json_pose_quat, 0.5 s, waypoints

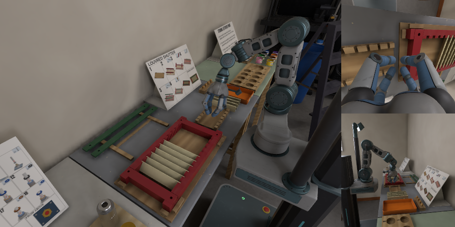R 355 -47 95, 1 38 -93, 71 65 27, 23, tips 0 -21 157, 21 0 157, 0 21 157, -21 0 158. Base. Camera 84 774 696, 43 -68 -59, -84 -54 1
{"arm": {"position": [0.355, -0.047, 0.095], "rotation": [0.070, -0.377, -0.906, -0.179], "gripper": 0.023, "thumb": [0.000, -0.021, 0.157], "index": [0.021, 0.000, 0.157], "middle": [0.000, 0.021, 0.157], "ring": [-0.021, 0.000, 0.158]}, "base": [0.000, 0.000, 0.000]}

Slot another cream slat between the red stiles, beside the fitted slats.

{"arm": {"position": [0.351, -0.233, 0.080], "rotation": [-0.002, -0.376, -0.926, -0.005], "gripper": 0.024, "index": [0.022, 0.000, 0.158], "middle": [0.000, 0.021, 0.158], "ring": [-0.022, 0.000, 0.158]}, "base": [0.000, 0.000, -0.001]}
